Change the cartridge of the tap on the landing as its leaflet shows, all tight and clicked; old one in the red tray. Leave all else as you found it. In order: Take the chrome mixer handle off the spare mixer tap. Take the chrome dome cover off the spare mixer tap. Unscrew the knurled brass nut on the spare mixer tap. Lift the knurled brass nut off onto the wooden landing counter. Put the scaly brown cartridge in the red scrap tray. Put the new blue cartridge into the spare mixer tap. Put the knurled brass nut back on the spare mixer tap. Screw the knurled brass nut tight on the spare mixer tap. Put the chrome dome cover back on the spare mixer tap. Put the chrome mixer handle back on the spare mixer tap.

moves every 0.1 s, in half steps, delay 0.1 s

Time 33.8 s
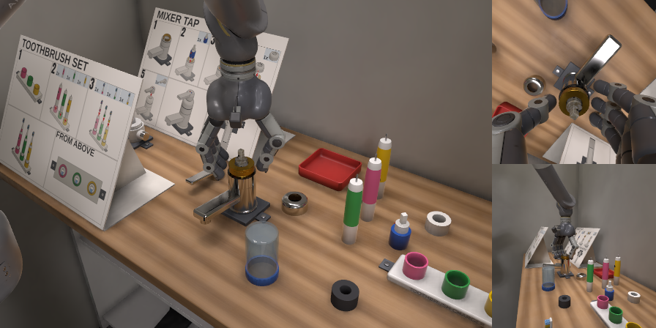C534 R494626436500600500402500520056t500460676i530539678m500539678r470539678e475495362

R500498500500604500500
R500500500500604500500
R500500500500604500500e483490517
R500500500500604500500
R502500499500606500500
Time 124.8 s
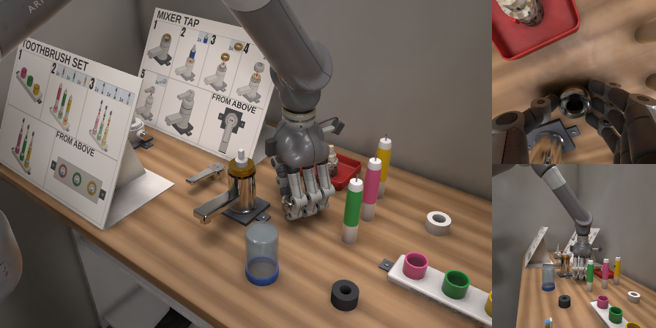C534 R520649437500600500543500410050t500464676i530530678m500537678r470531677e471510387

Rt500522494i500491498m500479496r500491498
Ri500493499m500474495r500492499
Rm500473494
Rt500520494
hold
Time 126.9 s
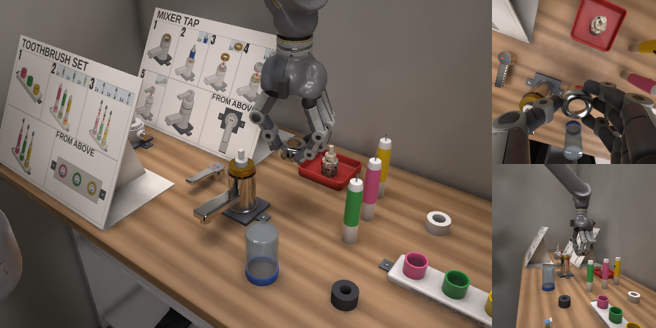C534 R516615436500600500596500472048t500468675i530523676m500539679r470524676e465491374

R416462498498408501500
R412484499498412501500
R421498497498420501500
R445516497498440501500e501496486
R472528501500460503500e515508495
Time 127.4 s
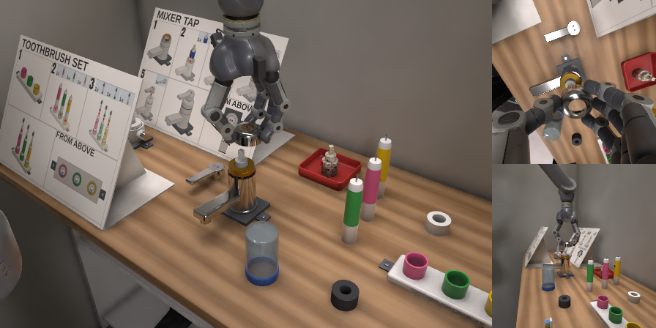C534 R495608435501600500586499551048t500468675i530523676m500539679r470524676e457480366

R490522501500480503500e511508501
hold
hold
hold
R502514499t500522493i500495498m500473493r500493497
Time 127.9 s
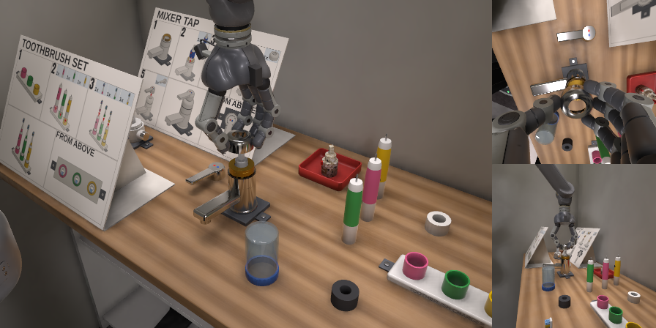C534 R493612435500600500578500562048t500468675i530523676m500539679r470524676e459482365

R502530499t500524492i500494498m500472492r500492497
R500534500
R500530500
R500524500
R500520500
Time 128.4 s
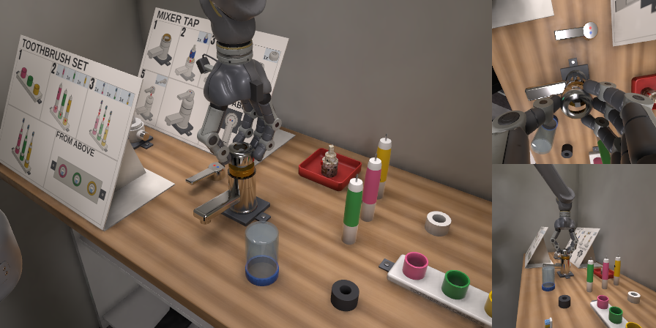C534 R493619435500600500579501562048t500468675i530522676m500539679r470524676e462485368

R500520500
R500522500
R499524498
R499522498
hold
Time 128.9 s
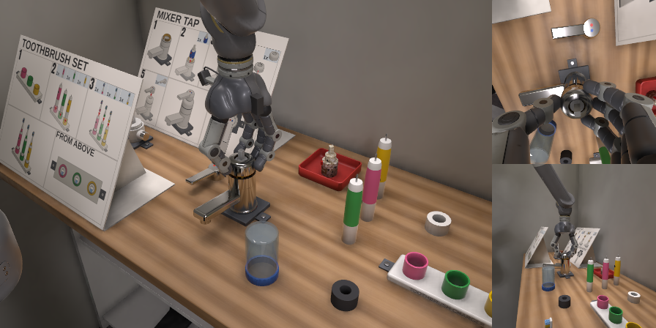C534 R493625436500600500579500562047t500468675i530522676m500539678r470523676e464487370

hold
R499504498
hold
R499504498
R500510500
R500516500
R500520500
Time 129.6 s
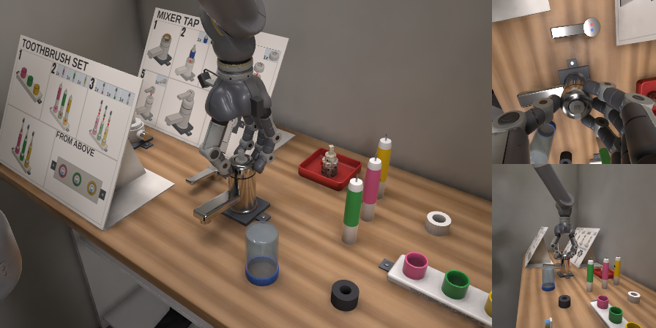C534 R493626436500600500579500562047t500468675i530522676m500539678r470523676e464488370

R500524500
Rt500527490i500494499m500478496r500494499
R499522498
hold
R500522500
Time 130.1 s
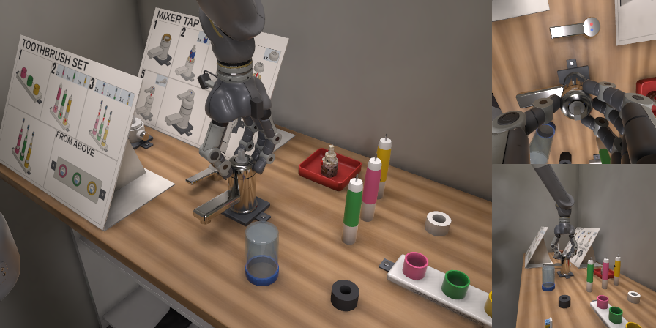C534 R493626436501600501579499562047t500468675i530521676m500539678r470523675e464488371

R500520500
R501512502
R501504502
R501498502
R501492502
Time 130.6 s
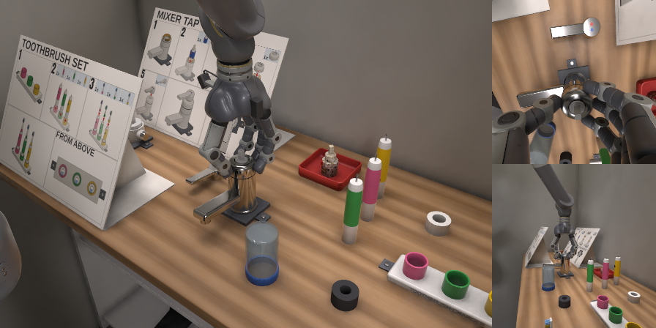C534 R493626436501600500579499562048t500468675i530522676m500539678r470524676e464488371

R501492502
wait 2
R501496502
R501498502t500520493i500495498m500482497r500494498
Rt500507498i500498499m500494499r500498499
R501498502t500499500i500501500m500501500r500501500
Rt500498500i500502500m500502500r500502500
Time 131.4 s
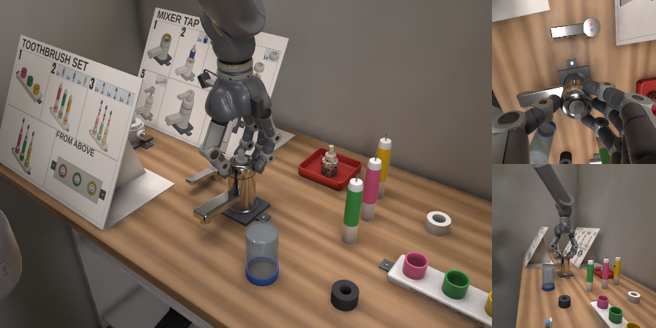C534 R493626436500600500579499562049t500467675i530522676m500540678r470524676e464488371

Rt500498500i500504500m500503500r500504500
Rt500497499i500505500m500504500r500505500
Rt500488500i500520501m500511500r500518501
Rt500487500m500507500
Rt500491501i500514501m500502500r500512501
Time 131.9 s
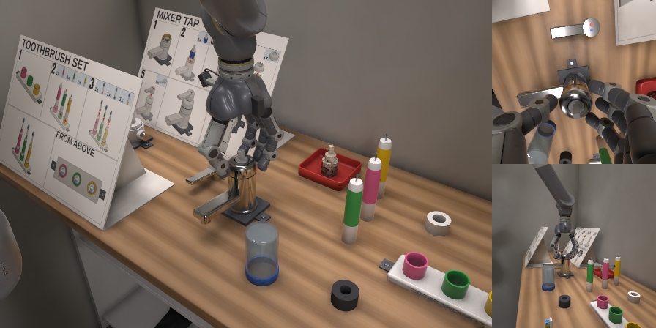C534 R493625436500600500579500562065t500459675i530535677m500548678r470536677e464488371

Rt500497501m500497500r500505501
Rm500495500
hold
Rr500501500
hold
hold
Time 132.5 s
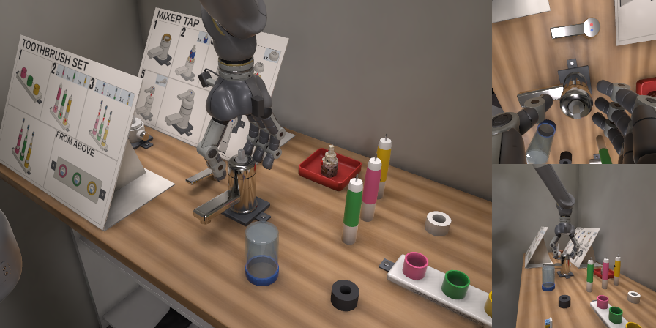C534 R493625436500600500579500562068t500453676i530544678m500545678r470544678e464488371

R500478500
R500454500
R500442500e485476476
R500446500
R500468500
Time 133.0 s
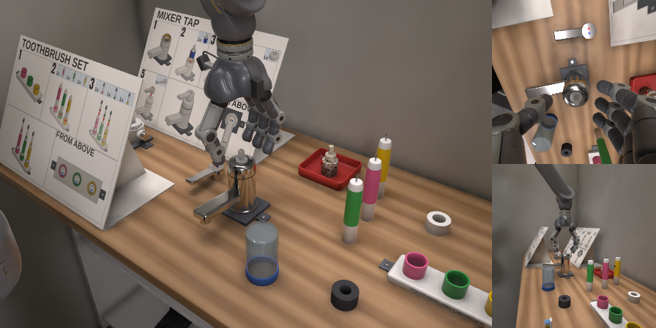C534 R493616436500600500579500562068t500454676i530544678m500545678r470545678e461484367

R500490500
hold
hold
hold
hold
Rt500497501i500505501m500502501r500504501
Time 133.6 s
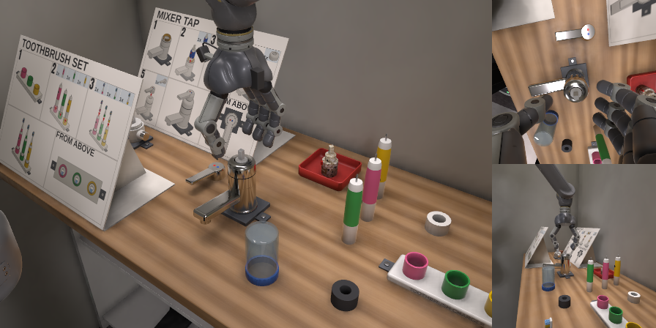C534 R493613436500600500579500562068t500454676i530544678m500545678r470545678e460483366

Rt500486504i500522502m500513503r500518501
Rt500470504i500546499m500529503r500554495
Rt500461499i500563486m500538499r500563486
Ri500550482m500532496r500549484
Ri500529485r500525486
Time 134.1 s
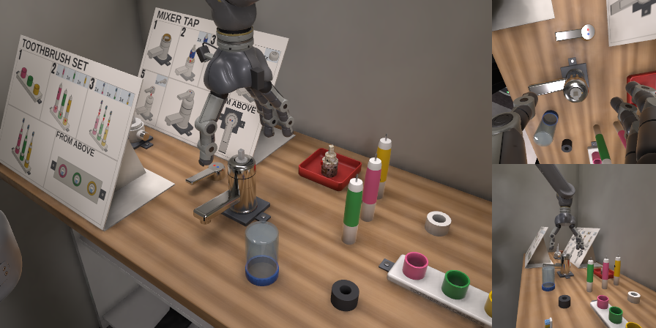C534 R493613436500600500579500562134t500421680i530600673m500579681r470602672e460483366

Rt500489497i500517487r500514490
Rt500494498r500510492
hold
R498484501500490500500t500508499m500491500
R498456501500472500500t500511500m500487500
